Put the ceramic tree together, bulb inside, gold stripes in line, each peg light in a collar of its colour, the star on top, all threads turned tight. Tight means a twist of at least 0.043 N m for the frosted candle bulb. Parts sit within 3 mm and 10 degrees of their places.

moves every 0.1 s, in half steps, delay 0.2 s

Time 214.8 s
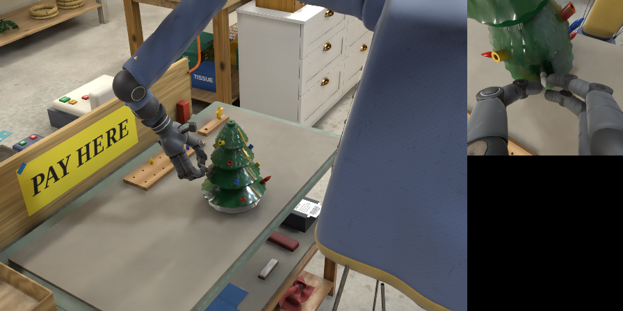C532 R471731596553585503481515403004t500485659i515513660m485510659e505586616

Rt500501500i500499500
Rt500498500i500502500m500502500
Rt500497500i500503500m500503500
Rt500495500i500504500m500505500
Rt500497500m500506500
hold
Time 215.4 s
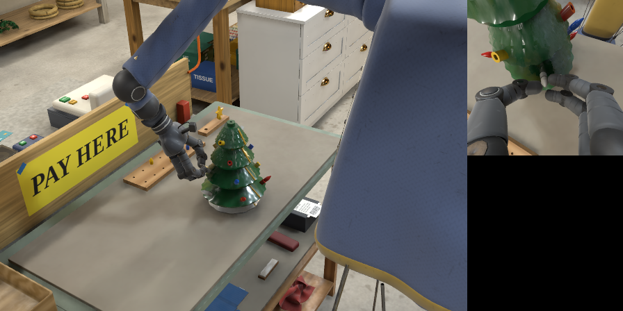C532 R471731596553585503481515403008t500483659i515515661m485512659e505586616

hold
R493488496i500501499
R477474495
R463470501497496503500m500501501
R458482515492492509500
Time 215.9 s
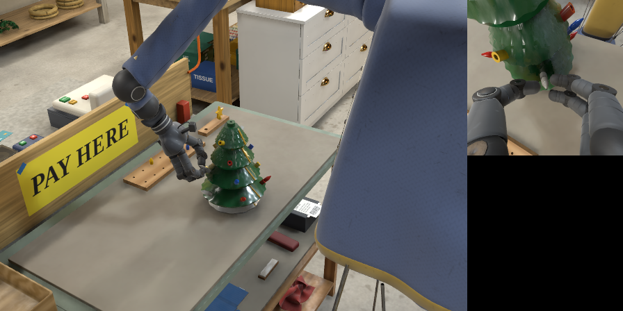C532 R469729596553585503481515403014t500480659i515518660m485517659e504584615

R451498536485486516500e509496508
R443512562479480524500e524502526
R435520576475474532500e545522549
R431522583475470537500e562546565
R428526586477468541500e570562571
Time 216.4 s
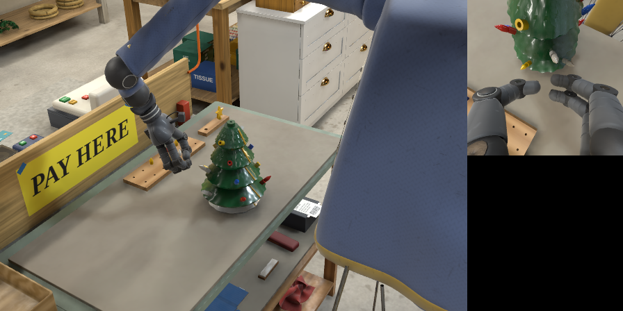C532 R455728606542591497492501400015t500480659i515518660m485518660e509584620

R428526586478466546500e575568570
R429528585481466546500
R431528586484466546500
R432528582489468543500
R436524575494474538500
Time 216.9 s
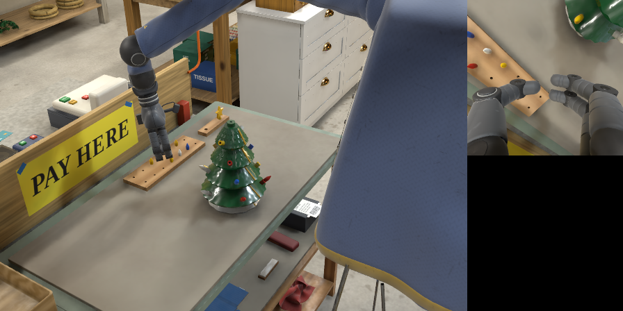C532 R435736629510598485527483405015t500480659i515518660m485518660e524597634

R451526556496482527500
R472528532499490516500
R487532510500496508500
R496530501
R500522497
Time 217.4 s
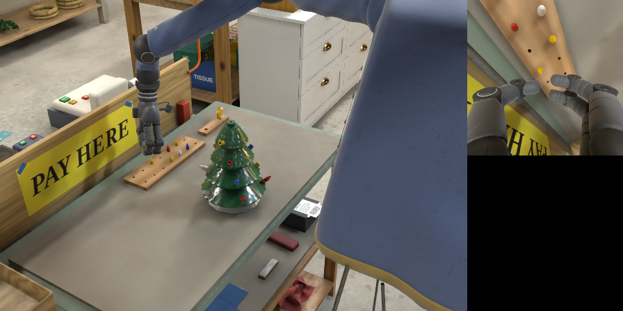C532 R422744644490597479547486413015t500480659i515518660m485518660e525606634

R501508496
hold
hold
hold
hold
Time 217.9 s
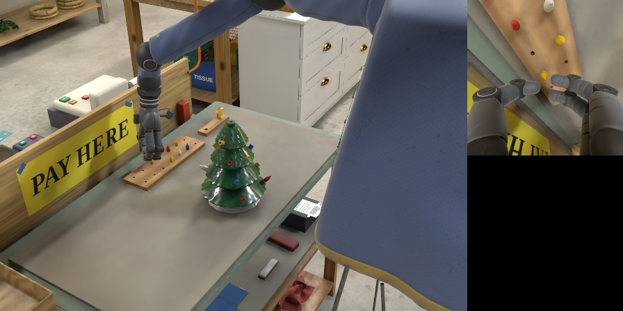C532 R422748644489597479547487413015t500480659i515518660m485518660e525609634

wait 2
R500510497
R501524496
R501528496
R501520496
R503510497
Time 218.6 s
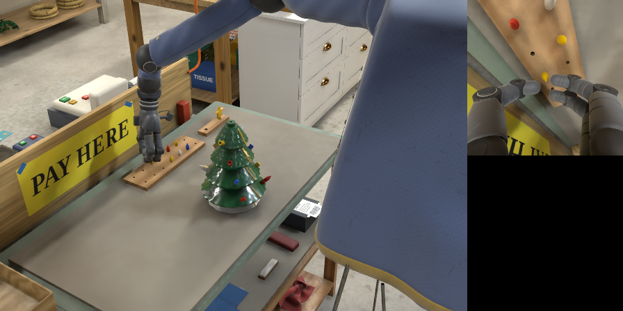C532 R421752644489597479547486413015t500480659i515518660m485518660e524612632

R503502497501502501500t500505500i500496500m500495500
R501498499i500495500
Rt500505500m500495500
Rt500504500i500495500m500495500
Rt500499500i500500501m500495500
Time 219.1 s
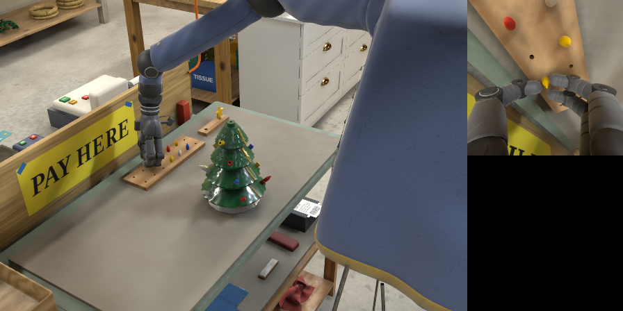C532 R421755644488597480546487412007t500485659i515515660m485514660e524613632

Ri500501500m500495500
Rt500500499i500499499m500500499
hold
R503494497t500502499i500498499m500501499
R503472497
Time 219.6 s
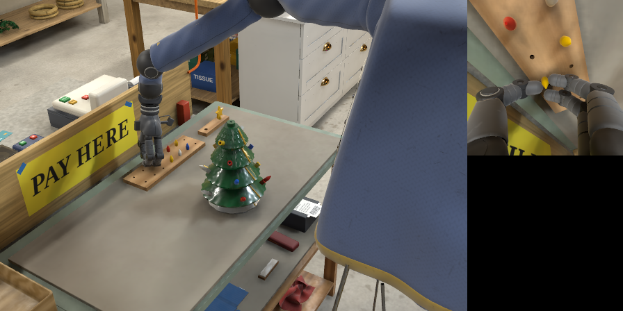C532 R421755644489597480546487412004t500485658i515514660m485510660e524613632

R503448497500498500500i500498500e497468503
R510436496501494501500t500501500
R527438495503488503500
R561446495504472510500
R590452490509456517500
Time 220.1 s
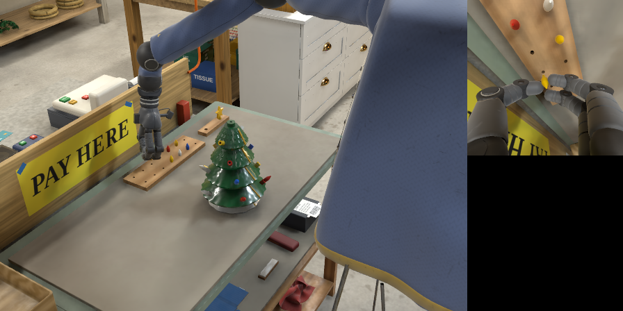C532 R423745644488597480549488414003t500485658i515514660m485510659e529603637

R613456484510444521500
R621458478512438522500e618438553
R626460477515436522500
R624460475517436522500
R626462477519436521500
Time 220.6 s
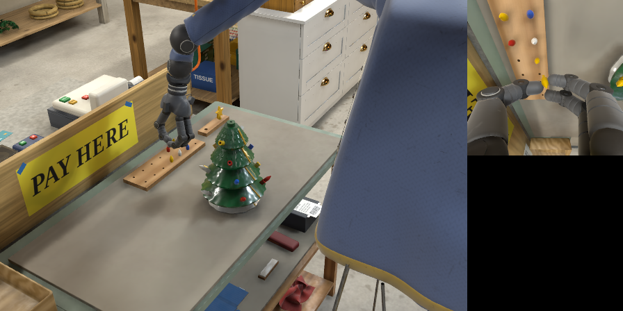C532 R449733641480597483583508445003t500486658i515513660m485510659e561585653

R626462482520436519500e632460525
R626462485520436519500e636464518
R623462485521436518500e639474512
R611466483523442517500e633488506
R602472481521448515500e630506501
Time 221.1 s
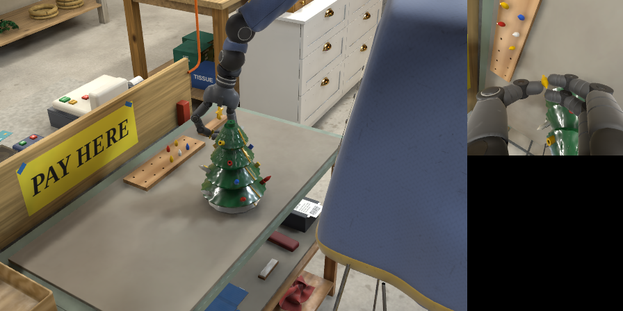C532 R483724637469594488595531504003t500486658i515513660m485510659e599574659

R594476474520450514500e634528496
R591480466523450514500e640544491
R587482456526450514500e643550485
R584488436527446515500e631558477
R578496417530442515500e621562473
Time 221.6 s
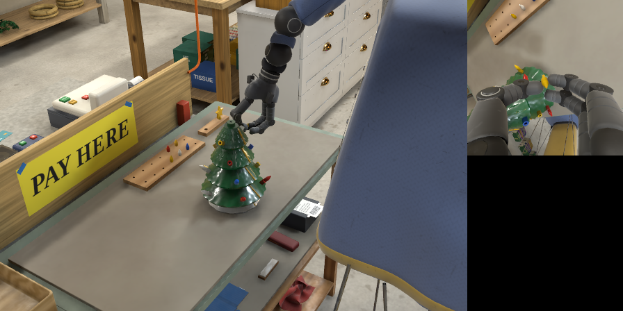C532 R512717630460591492572537558003t500486658i515513660m485510659e637581657

R559508401530446512500e577556480
R538516398526456511500
R510524418516472507500
R489526448506488503500e475518509
R480526475501496501500e473524510
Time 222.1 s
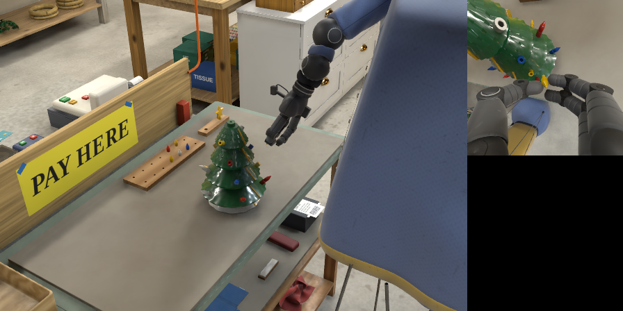C532 R525720607453588495537524590003t500486658i515513660m485510659e651592654

R481522488e483524506
R489510495e494514500
Re504506501
R500498497
hold
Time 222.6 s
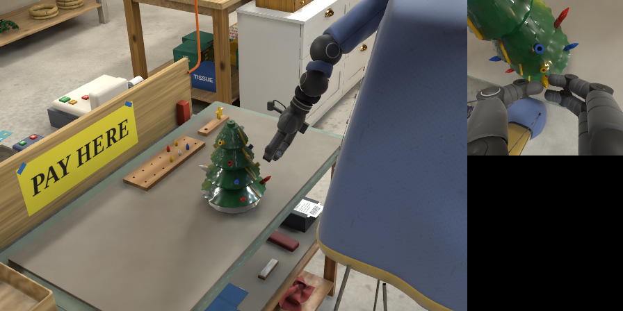C532 R521725604453588495535524591003t500486658i515513660m485510659e645595656

hold
hold
hold
hold
R496500499
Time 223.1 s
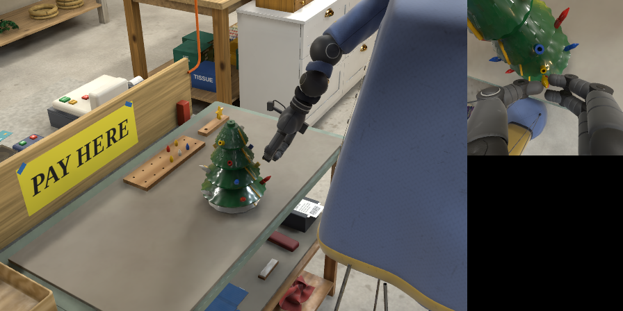C532 R521725603453588495535524590003t500486658i515513660m485510659e644595656

R490506499e496510501
R487508499e496514501
R489506497e497514500
R494502497e500506500
Re508506500
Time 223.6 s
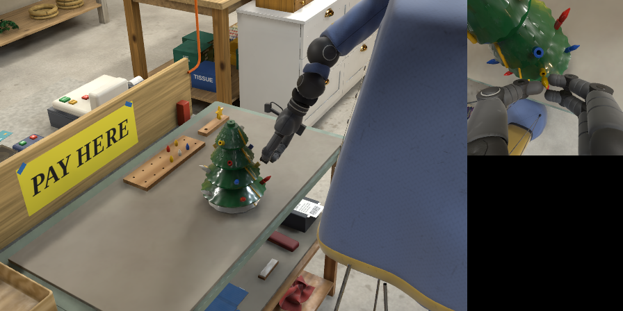C532 R518727604453588495535524590003t500486658i515513660m485510659e642597657

hold
hold
hold
hold
hold
R500502497
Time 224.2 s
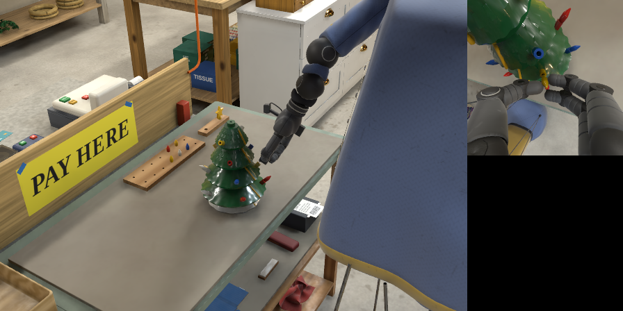C532 R518727604453588495535524590003t500486658i515513660m485510659e642597657

R499504496e507512498
R499506496e508516497
R499506496e506514497
R496506496e501512499
R493506496e501516499
R493504496e500514497
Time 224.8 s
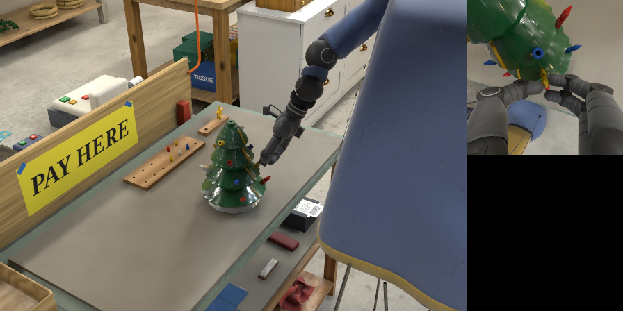C532 R518729603453588495535524590003t500486658i515513660m485510659e641600657

R494502497e503512497
R497500497e503506497
Re508506497
hold
hold
